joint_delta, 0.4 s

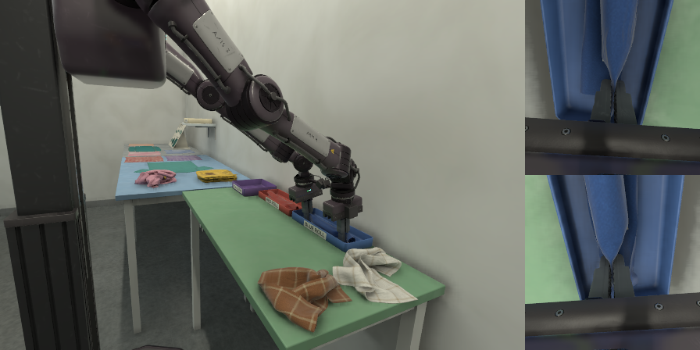R joints 40 1 -21 29 -21 -56 -55, 623 -150 22, 15 0 -99, 99 -1 15, 3. L joints 48 -15 -20 10 0 -48 -66, 621 30 24, 20 -1 -98, -98 0 -20, 4. Torso joints 871. Base. Camera 58 -721 365, 43 88 -21, 90 -44 3

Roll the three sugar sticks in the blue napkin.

R503499497495504504499516 L515495504472499512501512 B500500500
